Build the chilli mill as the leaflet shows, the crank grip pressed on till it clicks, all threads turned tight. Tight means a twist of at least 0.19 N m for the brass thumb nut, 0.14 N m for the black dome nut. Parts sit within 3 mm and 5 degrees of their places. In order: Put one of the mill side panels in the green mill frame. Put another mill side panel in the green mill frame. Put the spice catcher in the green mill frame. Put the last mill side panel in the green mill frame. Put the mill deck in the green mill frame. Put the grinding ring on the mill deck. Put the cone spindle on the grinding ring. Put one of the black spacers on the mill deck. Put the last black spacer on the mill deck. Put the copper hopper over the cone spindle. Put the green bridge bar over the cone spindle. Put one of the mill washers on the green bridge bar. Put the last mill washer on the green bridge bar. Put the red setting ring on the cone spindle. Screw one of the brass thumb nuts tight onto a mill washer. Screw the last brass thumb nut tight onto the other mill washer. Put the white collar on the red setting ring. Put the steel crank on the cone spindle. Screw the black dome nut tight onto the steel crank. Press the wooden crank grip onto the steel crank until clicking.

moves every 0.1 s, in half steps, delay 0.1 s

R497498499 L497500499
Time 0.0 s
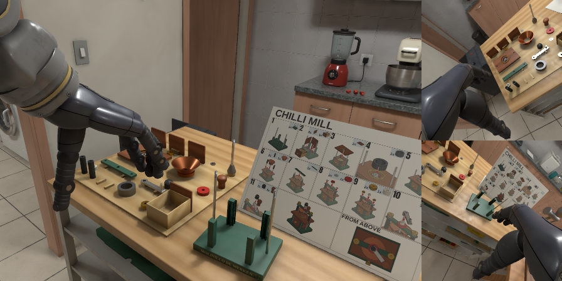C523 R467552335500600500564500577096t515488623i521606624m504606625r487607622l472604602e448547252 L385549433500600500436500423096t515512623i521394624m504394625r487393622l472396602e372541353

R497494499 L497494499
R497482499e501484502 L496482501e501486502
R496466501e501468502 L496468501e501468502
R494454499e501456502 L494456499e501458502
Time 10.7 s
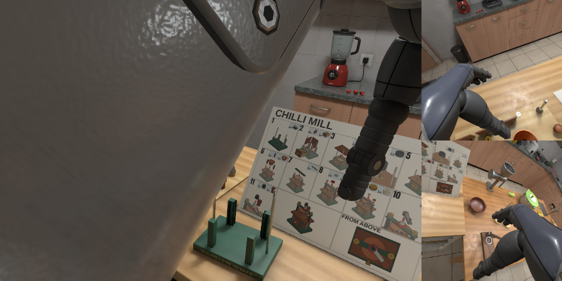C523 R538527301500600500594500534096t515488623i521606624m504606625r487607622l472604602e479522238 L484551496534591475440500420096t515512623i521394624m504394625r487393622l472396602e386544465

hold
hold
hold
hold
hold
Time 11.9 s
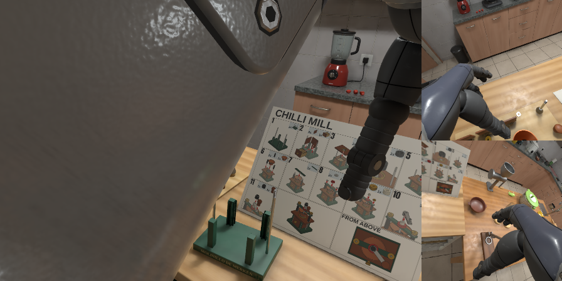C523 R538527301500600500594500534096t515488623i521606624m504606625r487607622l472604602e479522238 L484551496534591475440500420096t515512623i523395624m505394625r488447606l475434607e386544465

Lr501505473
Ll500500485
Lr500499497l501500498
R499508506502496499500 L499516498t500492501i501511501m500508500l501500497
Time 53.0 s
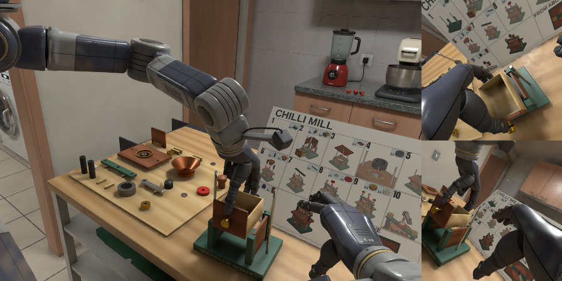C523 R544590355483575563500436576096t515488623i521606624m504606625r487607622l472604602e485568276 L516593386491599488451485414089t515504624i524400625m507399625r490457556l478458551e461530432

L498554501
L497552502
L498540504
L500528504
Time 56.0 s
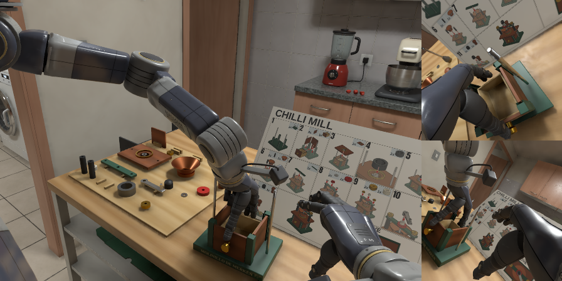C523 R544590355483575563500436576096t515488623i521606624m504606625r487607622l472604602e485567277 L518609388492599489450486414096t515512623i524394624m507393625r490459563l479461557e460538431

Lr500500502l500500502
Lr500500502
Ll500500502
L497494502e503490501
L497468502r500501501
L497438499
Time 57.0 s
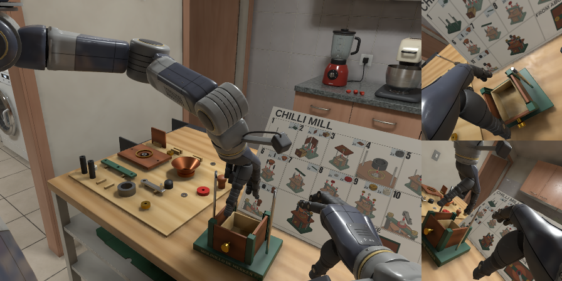C523 R544590355483575563500436576096t515488623i521606624m504606625r487607622l472604602e485567277 L517591388492599489450487415096t515512623i524394624m507393625r490460566l478461560e461529433

L471434553502502499500t500488501i500512501m500512500e469468549
L462462572i500512501m500512500e457478559
L455488587502502499500t499487500i500508499m500512500e441488569
L452506593503502498500t499488500i500508499m500512500e429498572
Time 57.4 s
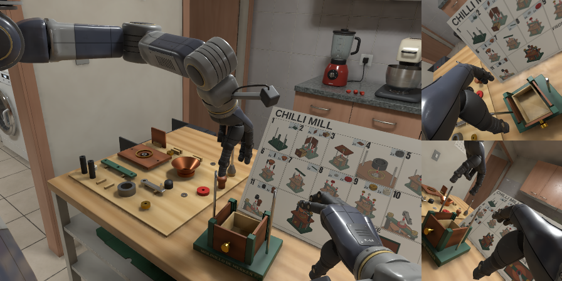C523 R544590355483575564500435576096t515488623i521606624m504606625r487607622l472604602e485567277 L512576399493599491448488415082t516502624i524406626m506403625r490460566l478461560e454521444

L450514594503502498500t500486500i500511500m500512500e421506567
L451518591502502499500t500486500i500512500m500512500e417506560
L452518593502502499500t500488500i500512500m500512500e410508556
L452518593502502499500t500490500i500512500m500512500e406506549
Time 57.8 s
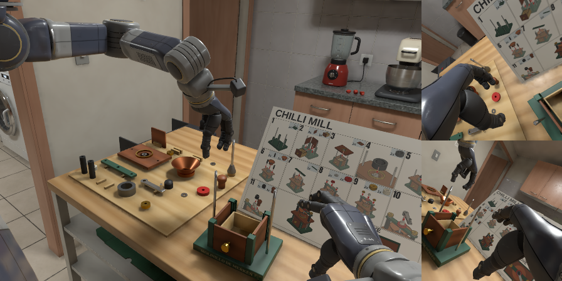C523 R544590356483575563500436576096t515488623i521606624m504606625r487607622l472604602e485567277 L501579420494600493447491416054t515487624i524418626m506418625r490460566l478461560e437521459

L452518593503502498500t500491500i500512500m500512500e405502540
L452518593503502498500t500491500i500512500m500511500e404502531
L451518591502502499500t500492500i500506500m500505500e406498523
L452518590502502499500t500497500i500504500m500504500e404502516
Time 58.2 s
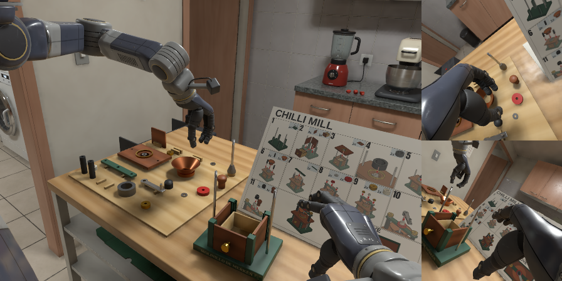C523 R544590356483575563500436577096t515488623i521606624m504606625r487607622l472604602e485567277 L491583441495600494445493417027t515475624i524432626m506433626r490460566l478461560e415522468

L453516592503502498500e409502509
L453516592503502498500t501494499i499505499m500505499r500499499l501500499e411500503
L452516593502502496500t500498500i500501500m500501500r500499500l501500500e420502495
L452518593e425500492
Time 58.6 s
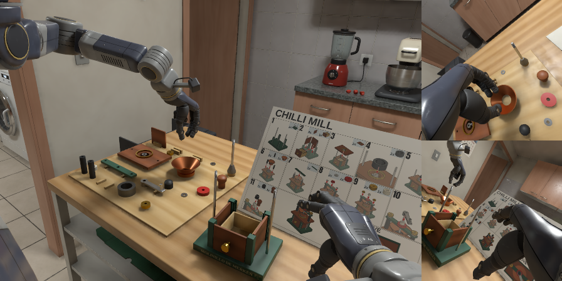C523 R544590356483575563500436577096t515488623i521606624m504606625r487607622l472604602e485567277 L481587462496600496444495418018t515471624i524437625m506437625r490460566l479461560e394522470

L453516592503502498500m500498500e437502489
L453516592503502498500e443502488
L453518592503502498500e448502488
L452516593e459504487
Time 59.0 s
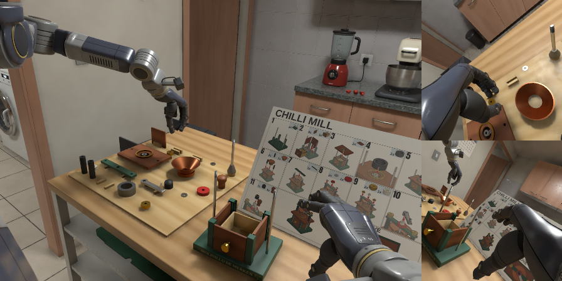C523 R544590356483575563500436577096t515488623i521606624m504606625r487607622l472604602e485567277 L470592483498600497442497418017t515469624i524437626m506437625r490459566l479461560e378522468

L451516591503502498500e468500489
L452518590
L455516587502502496500
L459512579e490508495
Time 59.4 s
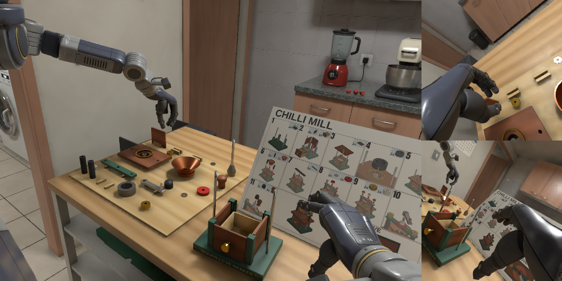C523 R544590356483575563500436577096t515488623i521606624m504606625r487607622l472604602e485568277 L459596504499600499441499419017t515469624i524437626m506437625r490459566l479461560e370523466

L466510563e499506498
L476508545502502499500e503506501
L486504523
hold
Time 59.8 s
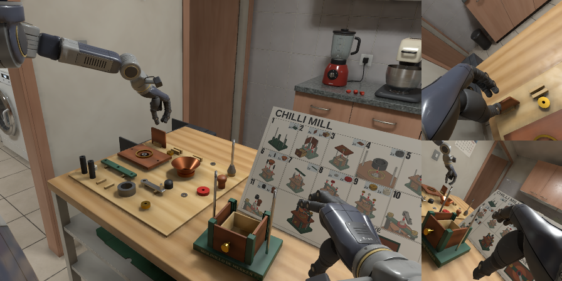C523 R544590356483575563500436577096t515488623i521606624m504606625r487607622l472604602e485567277 L453598518500600499440500420017t515469624i524437626m506437625r490459566l479461560e368525465

hold
hold
hold
hold
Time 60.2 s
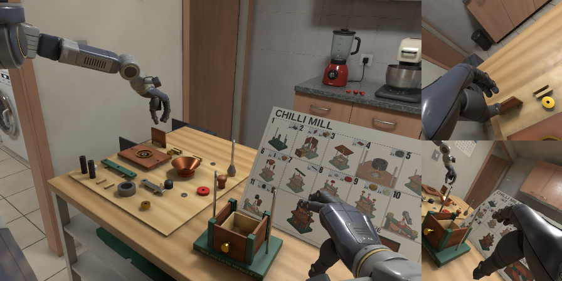C523 R544590356483575563500436577096t515488623i521606624m504606625r487607622l472604602e485567277 L452599520500600500440500420017t515469624i524437626m506437625r490459566l479461560e368525465

L500498496
L500498493
hold
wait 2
L499518498
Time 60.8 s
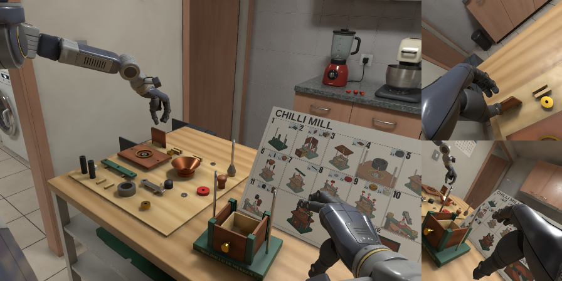C523 R544590356483575563500436577096t515488623i521606624m504606625r487607622l472604602e485567277 L452599520500600500440500420017t515469624i524437626m506437625r490459566l479461560e368525465

L497536499501498502500
L499540498
L499534498t500495500i500505500m500504500
L499528498i500506500
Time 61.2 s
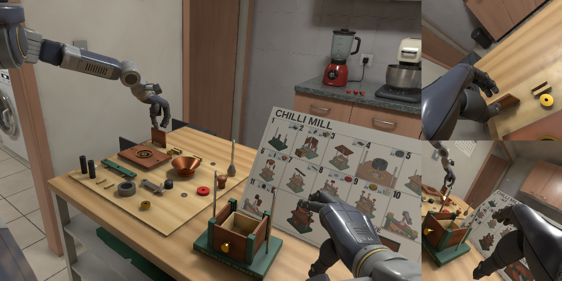C523 R544590356483575563500436577096t515488623i521606624m504606625r487607622l472604602e485567277 L452605520500600500440500420017t515469624i524437626m506437625r490459566l479461560e369528465

L499518498t500495500i500506500m500505500
L498508497t500495500i500506500m500505500
Lt500495500i500506500m500505500
Lt500495500i500506500m500505500
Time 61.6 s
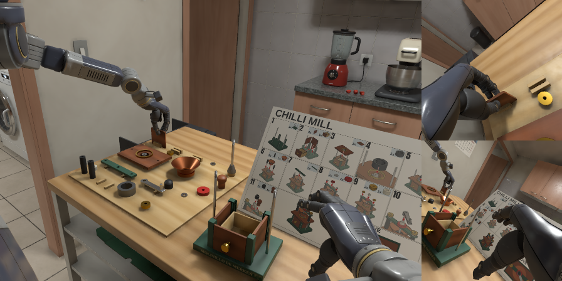C523 R544590356483575563500436577096t515488623i521606624m504606625r487607622l472604602e485567277 L452610520500600500440500420006t515464625i524444626m506442625r490459566l479461560e370532464

Lt500500499i499502499m500505500
Lt500496499i499504499m500501500
Lt501489496i498507497m499502498r500500499l500500499
Lt502481494i499507497m499504497r500500497l500500497
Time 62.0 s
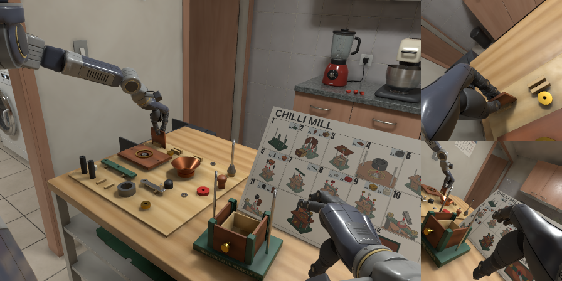C523 R544590356483575563500436577096t515488623i521606624m504606625r487607622l472604602e485567277 L452610520500600500440500420002t515464625i524448626m507447626r490459566l479461560e370532464

Lt502478492i498508497m499506497
Lr500500497l501500497
Lr500500497l501499497
Li498508496
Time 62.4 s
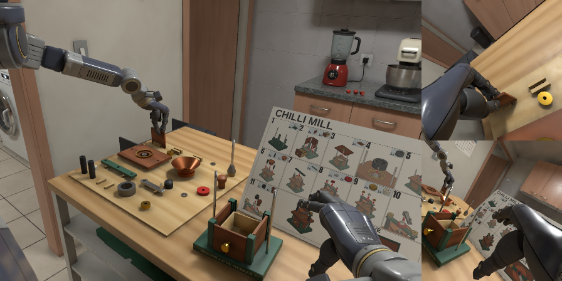C523 R544590356483575563500436577096t515488623i521606624m504606625r487607622l472604602e485567277 L452610520500600500441500420000t515463625i524449626m506447625r490459563l479461557e370532464

Lm500505497r500500497l500500498
L499494498l500500498e504492502
L499474498r500499497l500500498e499480503
L500454496e495470503
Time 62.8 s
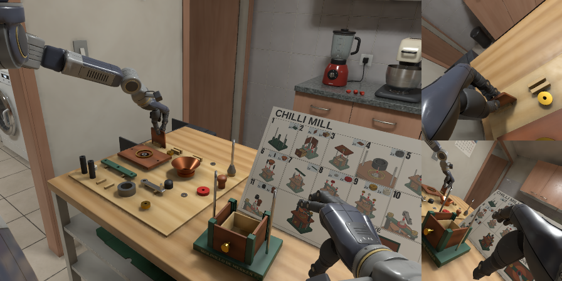C523 R544590356483575563500436577096t515488623i521606624m504606625r487607622l472604602e485567277 L452610520500600500441500420000t515463625i524449626m506447624r490460560l479460554e370531464

L506448482
L517454466i498507497r500499498l500499499
L532470445500498500500
L542484427
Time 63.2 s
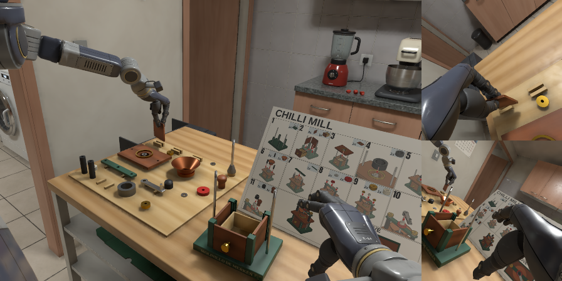C523 R544590356483575563500436577096t515488623i521606624m504606625r487607622l472604602e485567277 L453600517500600501441500420000t513463625i524450625m506445625r490458557l479460552e369525465

L551488415500498500500e524502509
L552486409t505479492i498505497m500508496r499499499l500499499e532502511
L553486406500498500500e541504513
L553488406e551508514
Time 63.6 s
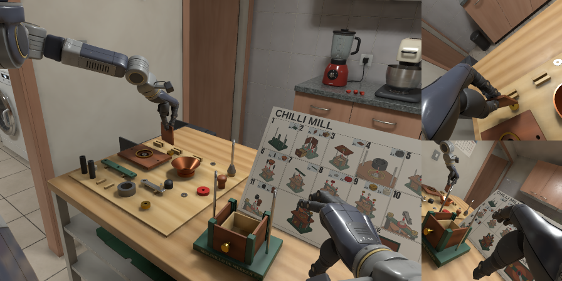C523 R544590356483575563500436577096t515488623i521606624m504606625r487607622l472604602e485567277 L464597499500600501442501419000t513463625i524450625m506445625r490458556l478459551e373525466

L554488408500498500500e558510514
L554486408500496500500e567508513
L554486408e575506511
L552488409498498501500e577510507
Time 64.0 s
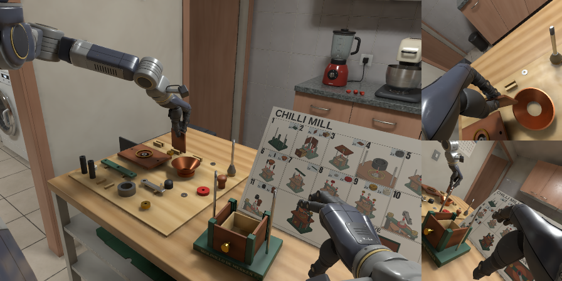C523 R544590356483575563500436577096t515488623i521606624m504606625r487607622l472604602e485567277 L477594479500600501444501417000t514462625i524450625m507445625r490457556l478458551e385527469

L551488408e587512500
L553486406500498500500e594508496
L554486408500498500500e597508490
L552488409500498500500e599508481
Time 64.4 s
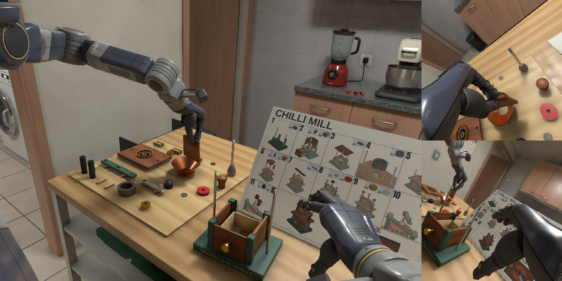C523 R544590356483575563500436577096t515488623i521606624m504606625r487607622l472604602e485567277 L487592461500600500445500417000t514462625i524450625m507445625r490457556l478458551e403529469

L552488409500498500500t506479492e599506474
L554486408500498500500e602508463
L552488409e599508455
L552488409500498500500e593500452
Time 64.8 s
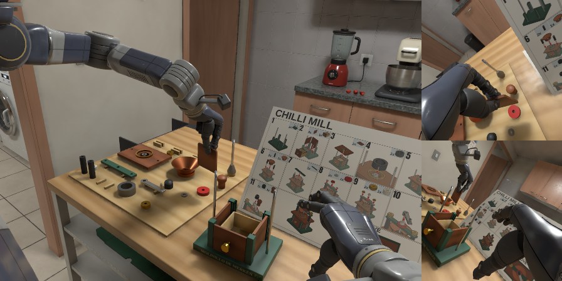C523 R544590356483575563500436577096t515488623i521606624m504606625r487607622l472604602e485567277 L500590441500600501446501416000t514462625i524450625m507446625r490457556l478458551e425530464

L552488409e589500446
L552486409499498498500e585500436
L552486409e581498429
L550488413500498500500e575498423
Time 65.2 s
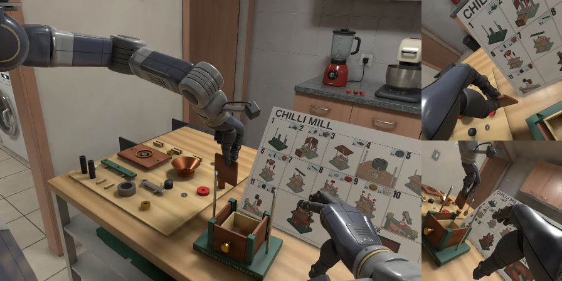C523 R544590356483575563500436577096t515488623i521606624m504606625r487607622l472604602e485567277 L514587418500600500448500415000t514463625i524450625m507446625r490457556l478458551e445531452

L544490423500498500500e560496430
L536492436
L523504458
L511514477499498498500
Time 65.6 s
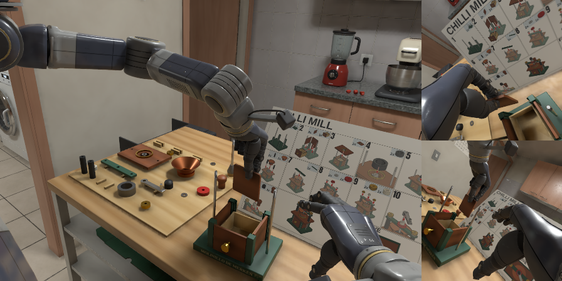C523 R544590355483575563500436576096t515488623i521606624m504606625r487607622l472604602e485567277 L524585403500600501449500414000t514463625i524450625m507446625r490457556l478458551e459530436

L503512493
L499504498
hold
Lt507479492i498505498m498508496
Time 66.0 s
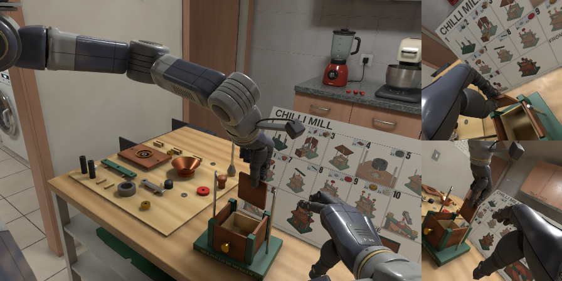C523 R544590355483575563500436576096t515488623i521606624m504606625r487607622l472604602e485567277 L526587398500600500450500413000t514463625i524450625m507446625r490457556l478458551e461531433

hold
hold
L496498505
hold
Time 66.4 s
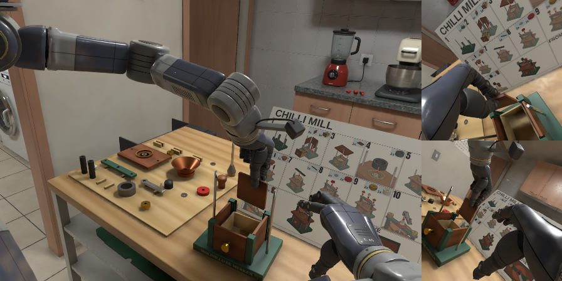C523 R544590355483575563500436576096t515488623i521606624m504606625r487607622l472604602e485567277 L526587398500600500450500413000t515463625i523449626m506446625r490457556l478458551e460531433

hold
hold
L497500502
L498504501498496501500
L499506503497494499500
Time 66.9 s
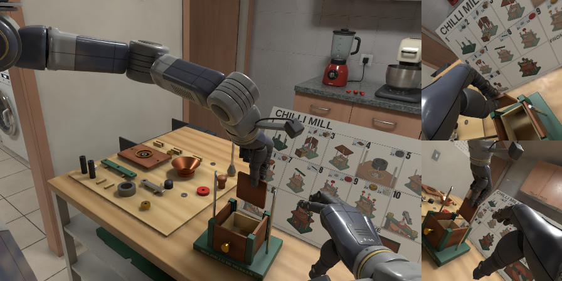C523 R544590355483575563500436576096t515488623i521606624m504606625r487607622l472604602e485567277 L526587398500600500450500413000t515463625i523449626m506446625r490457556l478458551e460531433

L499506503496492500500
L499506503496492500500
L498506501
L498506501499498498500
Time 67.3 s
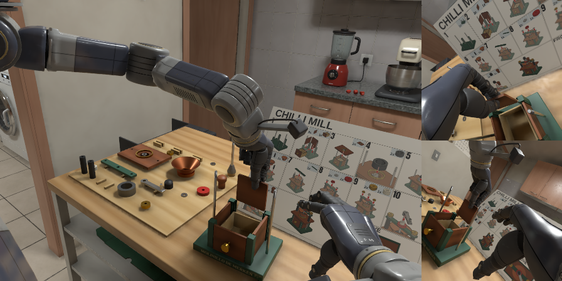C523 R544590355483575563500436576096t515488623i521606624m504606625r487607622l472604602e485567277 L527589399500600497455498411000t515463625i523449626m506446625r490457556l478458551e460533433

L498506501
L497506502
L497508502
L498510501
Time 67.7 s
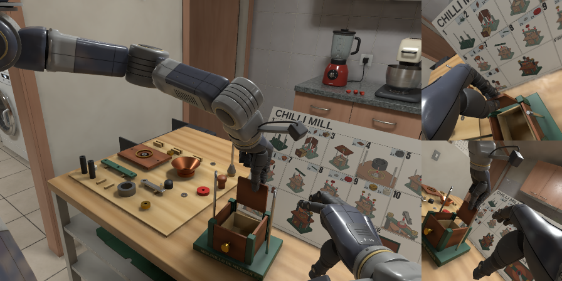C523 R544590355483575563500436576096t515488623i521606624m504606625r487607622l472604602e485567277 L527590399501600497456498410000t514462625i523449626m506446625r490457556l478458551e460534433

hold
L499498498
hold
hold
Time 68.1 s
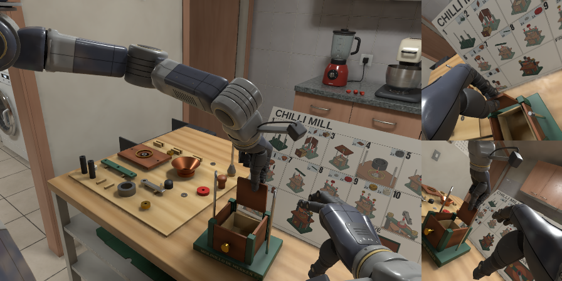C523 R544590356483575563500436576096t515488623i521606624m504606625r487607622l472604602e485567277 L527590399501600497456497410000t515462625i523449626m506446625r490457556l478458551e460534433

hold
Lt505478492m500507497
hold
L497500499
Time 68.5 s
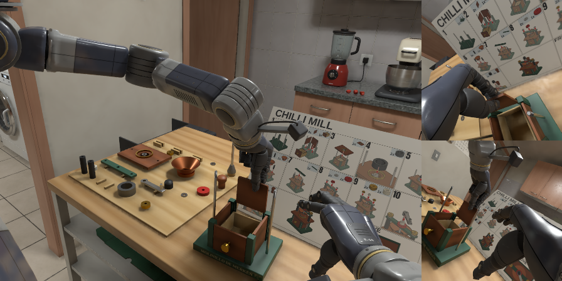C523 R544590355483575563500436576096t515488623i521606624m504606625r487607622l472604602e485567277 L527590399501600497456497410000t515462625i523449626m506446625r490457556l478458551e460534433

L498496497502500499500
L498494497503500498500
L498496497503500498500
L496500498503500498500
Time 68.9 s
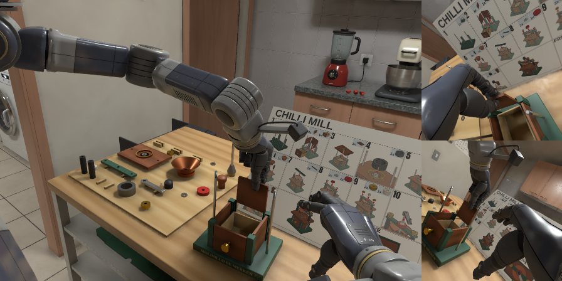C523 R544590355483575563500436576096t515488623i521606624m504606625r487607622l472604602e485567277 L527590399501600498456499410000t514462625i524449626m506446625r490457556l478458551e460534432

L496504498
L497506499
L497510499
L497512499
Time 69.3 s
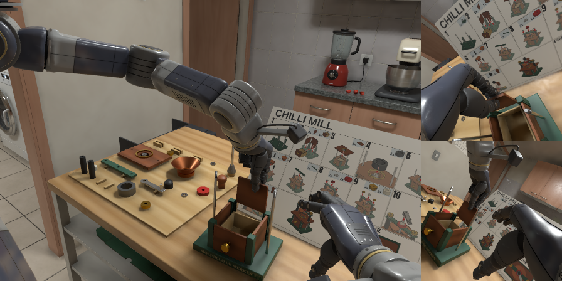C523 R544590355483575563500436576096t515488623i521606624m504606625r487607622l472604602e485567277 L527590398502600500456501410000t514462625i524449626m506446625r490457556l478458551e461534432

L500498500
L502498499500500500500
L500500500
hold
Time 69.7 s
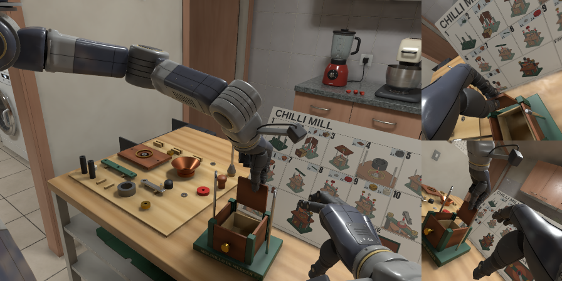C523 R544590355483575563500436576096t515488623i521606624m504606625r487607622l472604602e485567277 L527590398502600500456501410000t514462625i524449626m506445625r490457556l478458551e461534432

hold
hold
L497500499
L497496499
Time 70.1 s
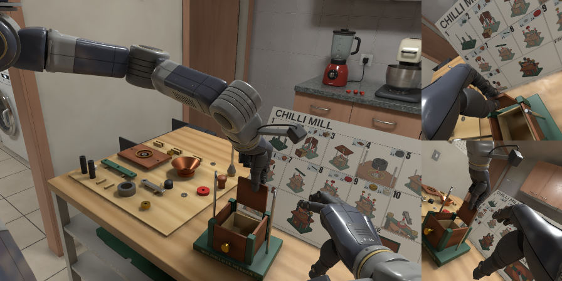C523 R544590355483575563500436576096t515488623i521606624m504606625r487607622l472604602e485567277 L527590398502600500456501410000t514462625i524449626m506445625r490457556l478458551e461534432

L497494499501498497500
L498496501
L498500501
L498504501
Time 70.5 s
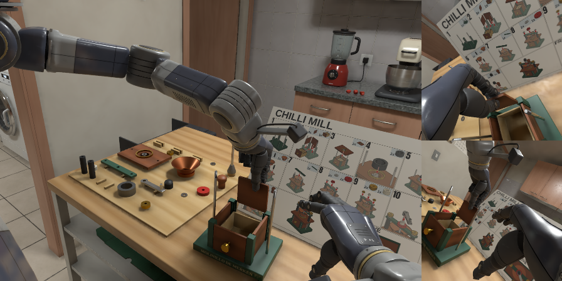C523 R544590355483575563500436576096t515488623i521606624m504606625r487607622l472604602e485567277 L527589398503600500457502410000t514462625i524449626m506445625r490457556l478458551e461534432

L496506500
L496508500
L498510501
L498500501
